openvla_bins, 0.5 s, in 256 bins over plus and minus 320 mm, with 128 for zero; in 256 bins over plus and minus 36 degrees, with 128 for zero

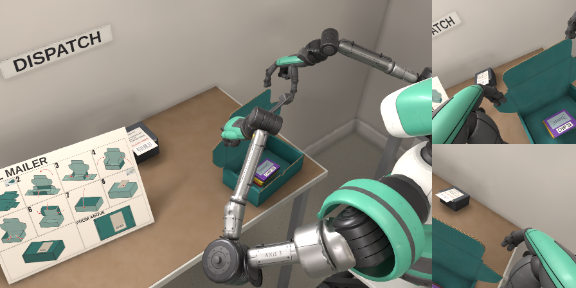R 201 -173 1478, -18 83 53, -73 -47 49, 78, tips 15 0 125, 24 93 126, 6 93 126, -10 40 67, -21 40 59. L 78 1 1301, 15 59 80, 72 49 -49, 78, tips 15 0 125, 24 -93 126, 6 -93 125, -10 -40 66, -21 -39 59. Base. Camera 1137, 1 -72 -69

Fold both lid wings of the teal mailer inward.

128 128 128 128 128 128 206 128 128 128 128 128 128 128 128 128 128 128 128 128 128 128 103 115 139 132 131 125 207 128 128 128 128 128 128 128 128 128 128 128 128 128 128 128 128 128 128
